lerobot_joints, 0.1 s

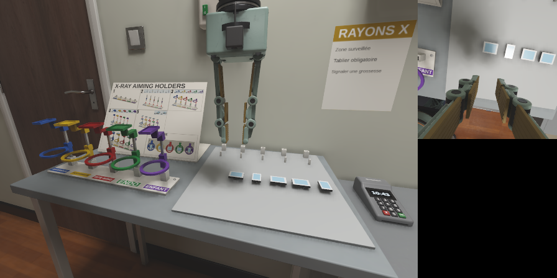R joints 29 26 117 -6 42 -29, 560 -325 161, -10 -3 -99, 8 -100 2, 35. Torso joints 50. Camera 135 -400 284, 90 30 -31, 31 -95 -1
{"j1.pos": 29.2, "j2.pos": 25.9, "j3.pos": 116.6, "j4.pos": -6.3, "j5.pos": 42.1, "j6.pos": -28.9, "grip.pos": 20, "t1.pos": 50.2}

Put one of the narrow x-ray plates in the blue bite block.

{"j1.pos": 32.5, "j2.pos": 28.7, "j3.pos": 114.1, "j4.pos": -5.5, "j5.pos": 39.6, "j6.pos": -32.3, "grip.pos": 20, "t1.pos": 50.1}
